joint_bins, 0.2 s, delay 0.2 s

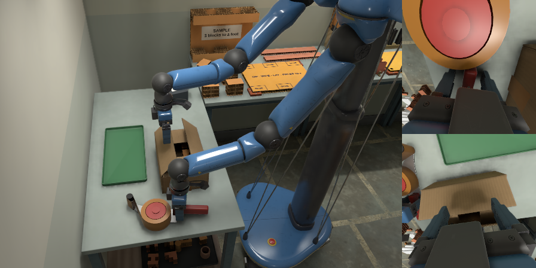R joints -28 48 49 0 -97 21, 624 69 196, 0 0 -100, 12 -99 0, 94. L joints 11 27 55 0 -82 -18, 576 316 21, -1 0 -100, -11 -99 0, 56. Torso joints 789. Base. Camera 595 1050 1048, -9 -75 -66, -100 9 3

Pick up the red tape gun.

128 129 127 128 129 128 255 128 129 126 128 129 128 44 128 128 128 128
